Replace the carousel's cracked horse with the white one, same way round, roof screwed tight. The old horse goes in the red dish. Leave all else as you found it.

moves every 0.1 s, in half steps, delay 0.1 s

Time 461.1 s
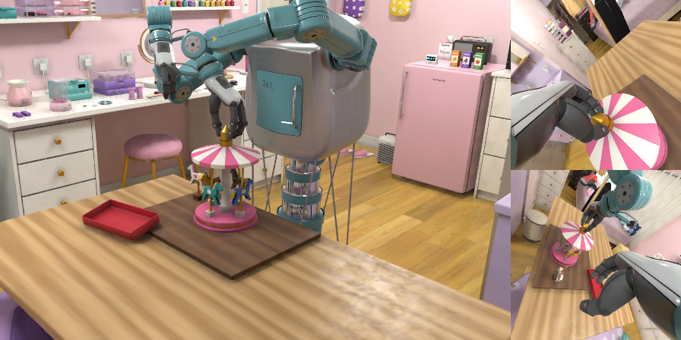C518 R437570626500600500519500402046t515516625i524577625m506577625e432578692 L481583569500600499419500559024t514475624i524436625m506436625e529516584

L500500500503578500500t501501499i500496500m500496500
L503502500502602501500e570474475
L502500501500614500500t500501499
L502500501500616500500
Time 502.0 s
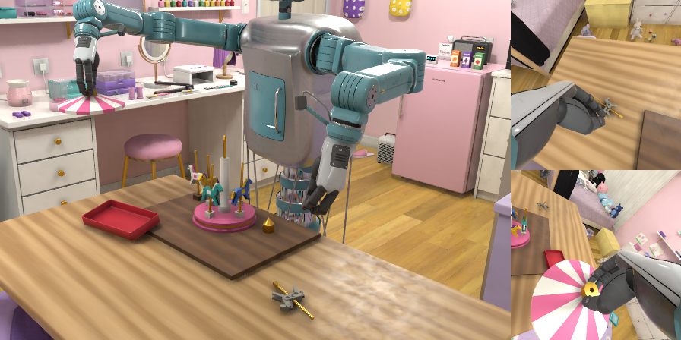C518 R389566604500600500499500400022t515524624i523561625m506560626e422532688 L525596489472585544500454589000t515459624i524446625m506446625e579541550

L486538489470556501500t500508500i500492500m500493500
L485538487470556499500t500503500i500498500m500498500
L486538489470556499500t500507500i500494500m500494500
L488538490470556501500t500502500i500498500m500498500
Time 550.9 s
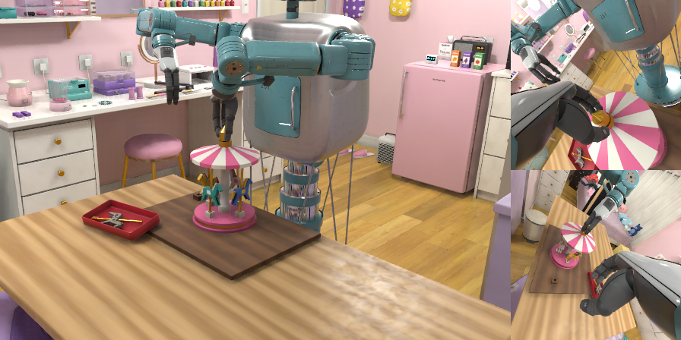C518 R440573621500600500520500402045t515517624i523577626m507577625e410530712 L480584569500600498544498410032t515477624i524430625m507430625e555537565

L502498501503392503500i500501500e590474501
L500498503503400503500i500502500m500501500
L499500502503406503500e545460509
L499502502502410501500
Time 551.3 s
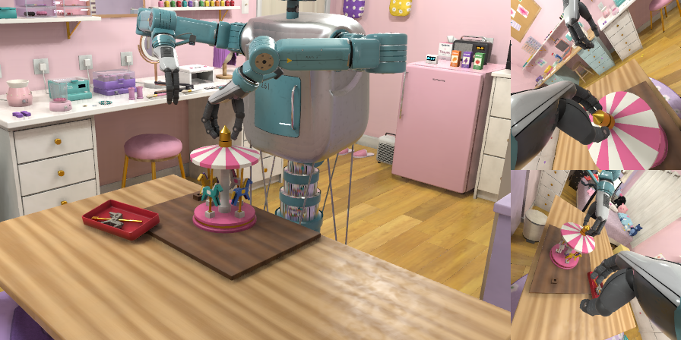C518 R440573621500600500520500402045t515517624i523577626m507577625e410530712 L480583569500600499594499466033t515477624i524429625m507429626e573532564

L500500500502414501500
L500500500502414501500e489466507
L500500500500412500500
L498498499500408500500
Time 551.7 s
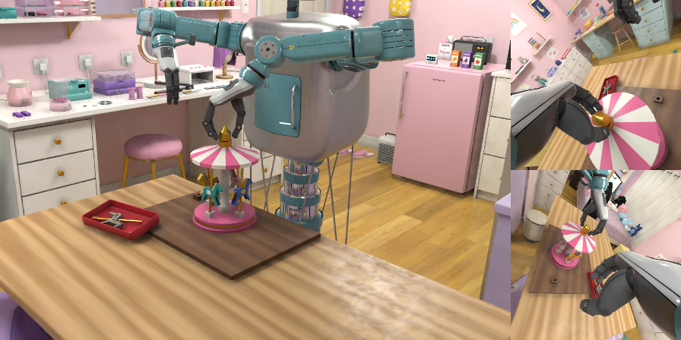C518 R440573621500600500520500402045t515517624i523577626m507577625e410530712 L480584569500600500596500528032t515477624i524430625m506430625e575525566

L498498499500398500500e430472507
L498500499500388500500
L498500499498384499500
L500500500498382499500e390486523
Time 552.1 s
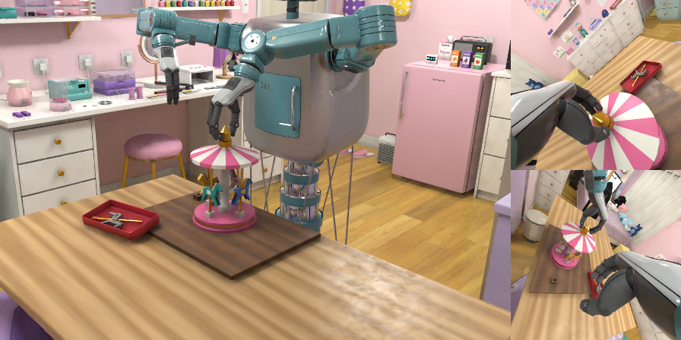C518 R440573621500600500520500402045t515517624i523577626m507577625e410530712 L480583569500600501554500584032t515477624i524430625m506430625e562519567

L500500500498384499500
L500500503500384500500t500498501i500504500m500503500e399498534
L500502503501384498500t500497501i500505500m500505500e408496538
L500502503501390498500t500496500i500505500e420488543
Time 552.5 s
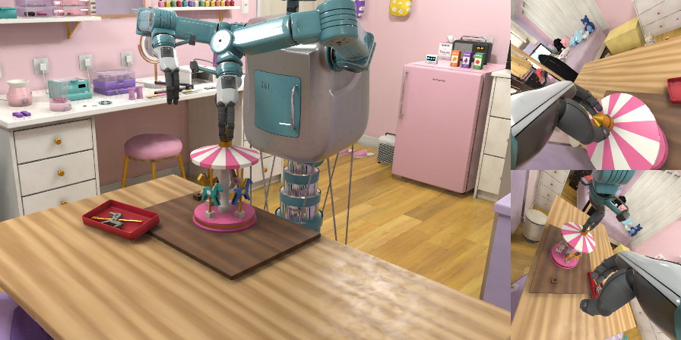C518 R440573621500600500520500402045t515517624i523577626m507577625e410530712 L480583569499600500475500597031t515477624i524431625m506430625e541518573

L499500502500412497500t500494500i500505500m500505500e438492537
L500498500498438499500t500497500i500505500m500505500
L500498500500468500500t501500500i500506500m500505500
Lt501495499i500502499m500502499
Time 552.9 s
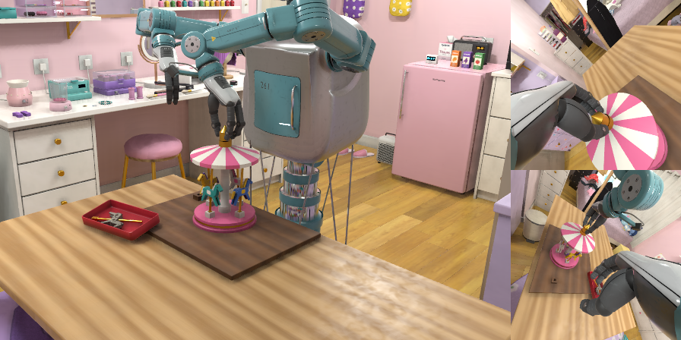C518 R440573621500600500520500402045t515517624i523577626m507577625e410530712 L480583569500600500422500562022t514473625i524437626m506435626e529516580

Lt502487497i499503498m500504498
L499502502500506500500t502482495i499505498m500506497
L500502500500528500500t501487497i499505499m500505498
L501500498500554500500
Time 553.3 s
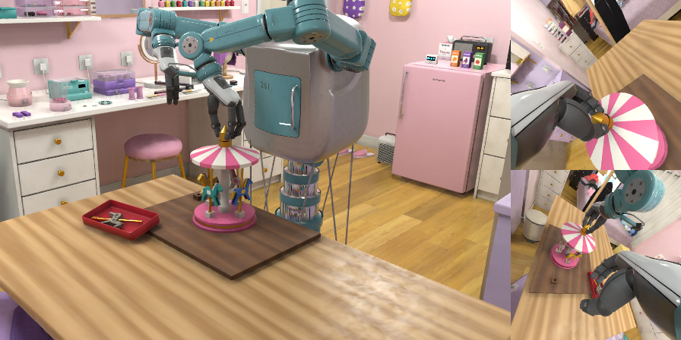C518 R440573621500600500520500402045t515517624i523577626m507577625e410530712 L480584569500600500419500559020t515471624i524438625m506436625e528517580

L501502498500584500500t500489497i499505498
L501502498500604500500t500488497
L501502498500614500500t500486496i499506498m500506497
L501502498502616501500t501484495m500507497e592492470
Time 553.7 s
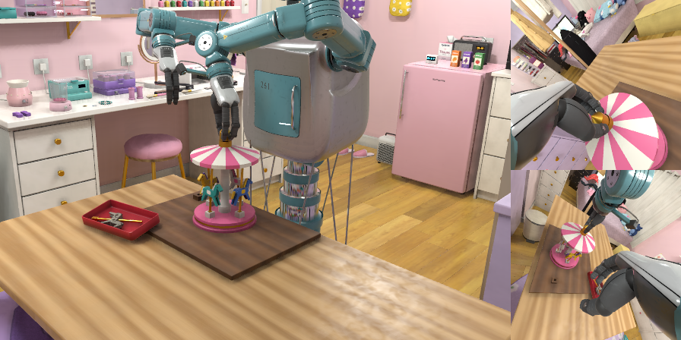C518 R440573621500600500520500402045t515517624i523577626m507577625e410530712 L480584569500600500462500592019t515472624i524439625m506437625e537514576

L501502498502616501500t501483495i499507498
L501502498500616500500
L501504498500616500500t500483495e607524477
L503504497500614500500
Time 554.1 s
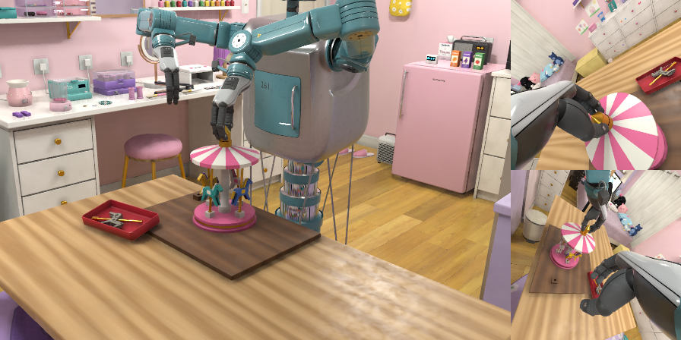C518 R440573621500600500520500402045t515517624i523577626m507577625e410530712 L480584569500600500542500591019t516472624i524439625m507437625e557515569

L503504497500602500500
L503504497502592501500
L503504497503586500500e534518497
L501504496502582501500
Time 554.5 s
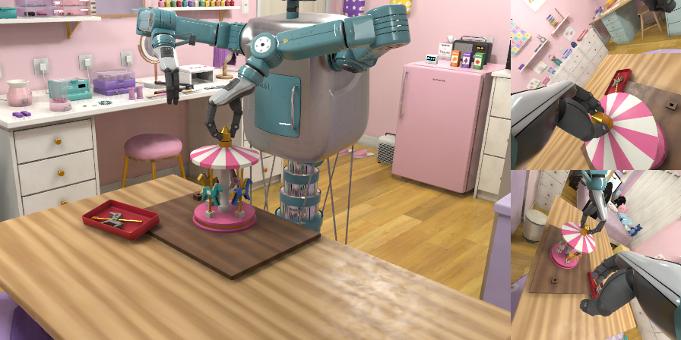C518 R440573621500600500520500402045t515517624i523577626m507577625e410530712 L480584570501600500592500538019t516471624i525439625m507437625e573520567

L499504494500580500500e505548488
L499504494500584500500e490578484
L499504494502590501500e469580484
L501504496502598501500
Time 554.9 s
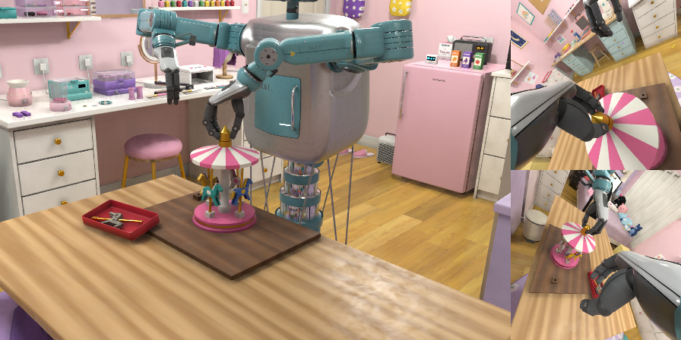C518 R440573621500600500520500402045t515517624i523577626m507577625e410531712 L480584570501600499598499480019t516471624i525439625m507437625e574529565

L500506497500606500500
L498506496500612500500
L498504496501616498500
L497504497501610498500t498485495m499508497e383500522
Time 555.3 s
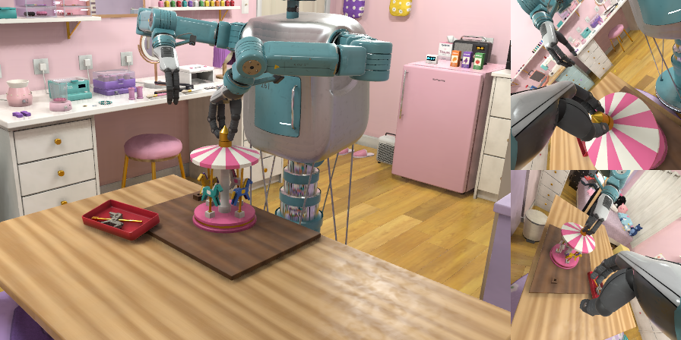C518 R440573621500600500520500402045t515517624i523577626m507577625e410530712 L480584569500600499559500419019t516471624i525438625m507436625e560538564

L497504497501590498500
L498504499500562500500
L498504499500532500500
hold
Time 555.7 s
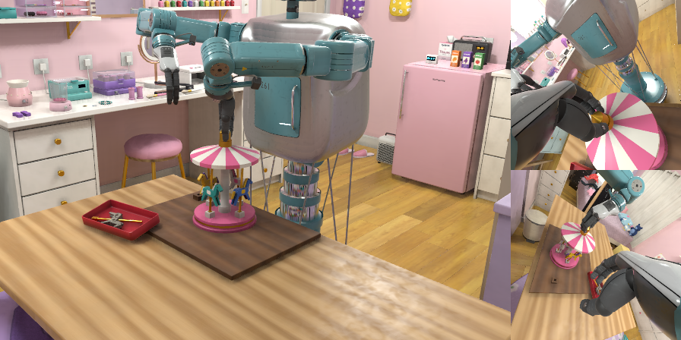C518 R440573621500600500520500402045t515517624i523577626m507577625e410530712 L480584569500600501499501400019t516471624i525438625m506436625e542538568

hold
L500500500500500500500
hold
hold
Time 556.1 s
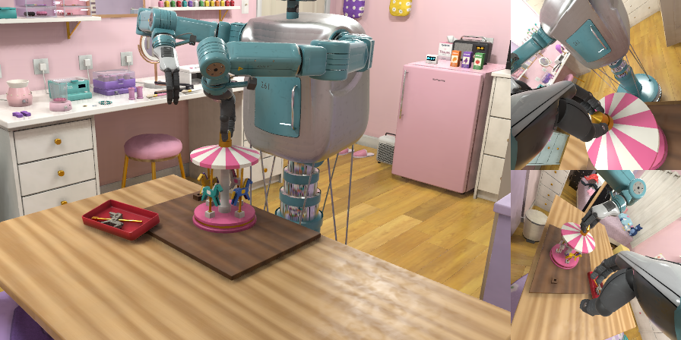C518 R440573621500600500520500402045t515517624i523577626m507577625e410530712 L480584569500600501494501400019t515471624i525438625m506436625e540538569

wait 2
L497502500t500492498i499504499m500504499
L496504499498500499500t501500500i500501500m500501500
L496502499t500501500i500499500m500499500
L498498499498494499500t499501500i500498500m500498500
L498498499500476500500t499502500i500498500m500498500
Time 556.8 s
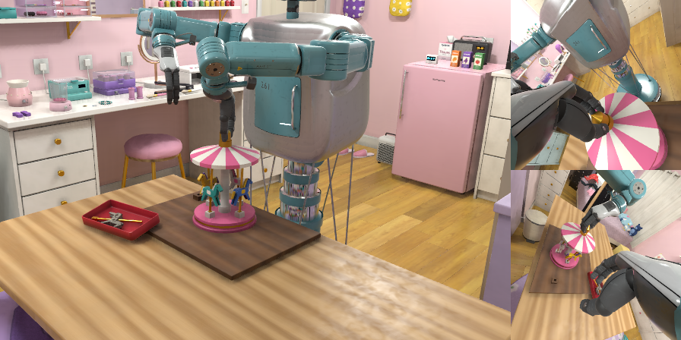C518 R440573621500600500520500402045t515517624i523577626m507577625e410530712 L480584569500600500494500400021t516472624i525437625m506435625e540538569

L498498499499454502500t499503500i500498500m500497500
L501500498500428500500t500504500i500497500m500497500
L501500498500406500500t500502500e599496478
L501500498502394501500i499498499
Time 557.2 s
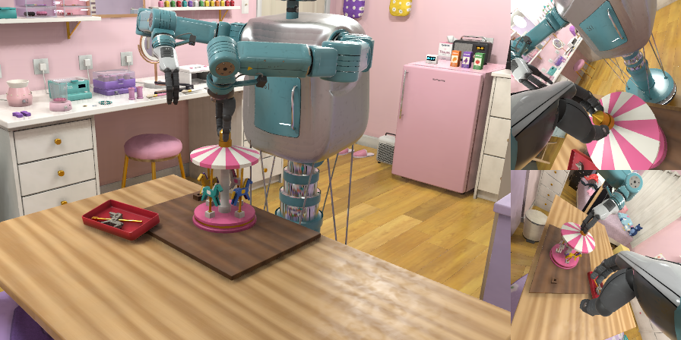C518 R440573621500600500520500402045t515517624i523577626m507577625e410530712 L480584569500600499525499403028t515475624i525433626m506432625e548539566

L502500501502392501500i499497500
L502500501502396501500e591476500
L500500500499400502500i500499500m500499500
L500498500499406502500
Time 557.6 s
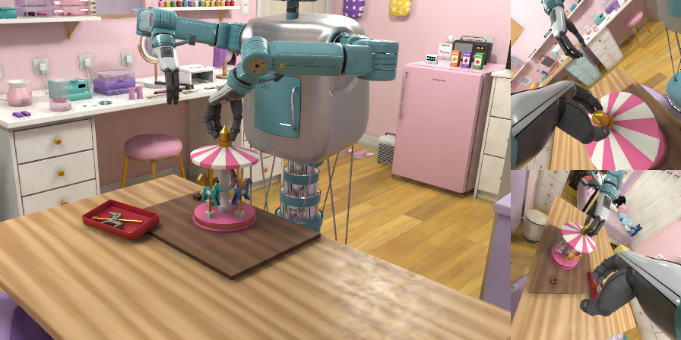C518 R440573621500600500520500402045t515517624i523577626m507577625e410530712 L480584569501600500585499447031t515476624i524430625m506431625e569536564

L502500501500410503500
L500500500502412501500
L499500502502412501500e496488502
L499500502500410500500
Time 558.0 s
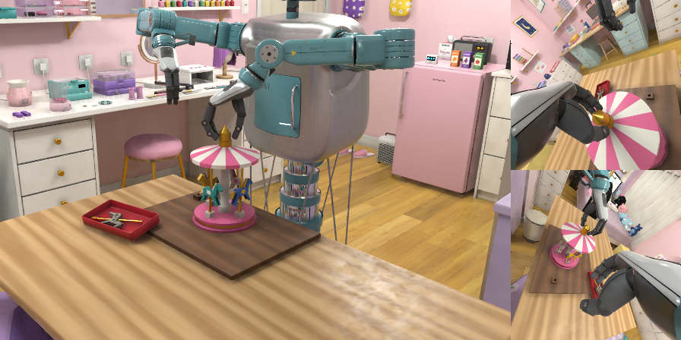C518 R440573621500600500520500402045t515517624i523577626m507577625e410530712 L480584569501600500600499509031t515476624i524431625m506430625e576530565

L500500500500402500500
L498498499499396502500
L498498499499392502500
L498500499500390500500t500498500i500501500m500502500
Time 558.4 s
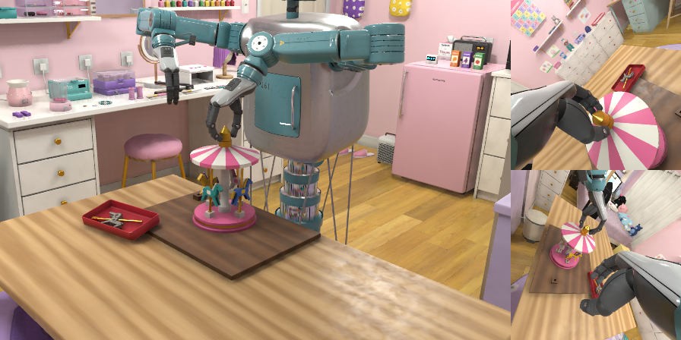C518 R440573621500600500520500402045t515517624i523577626m507577625e410530712 L480584569500600500571500570031t515476624i524431625m506430625e568528565

L498500499498390499500t500496500i500504500m500505500e399488515
L499500502498394499500t500496500m500505500
L499500502500412497500t500501500i500504500m500505500e416482526
L500502500500434497500i500504500m500505500e439468527
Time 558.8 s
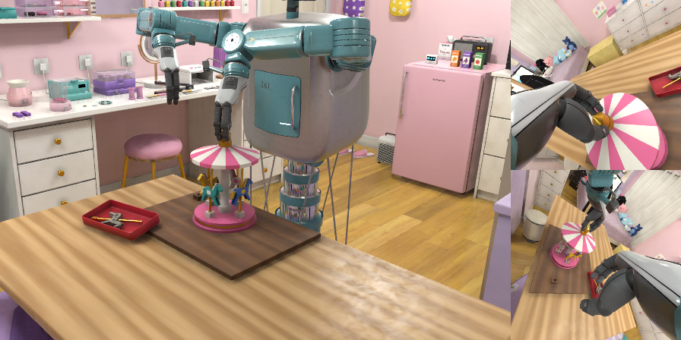C518 R440573621500600500520500402045t515517624i523577626m507577625e410530712 L480583569499600500502500600026t515475624i524434625m506434625e549526568

L501500498500460497500i500504500m500501500
L502500501500484500500i499504500e487482510
Li499504500m500499499
Lt501495499i499502499m500504498
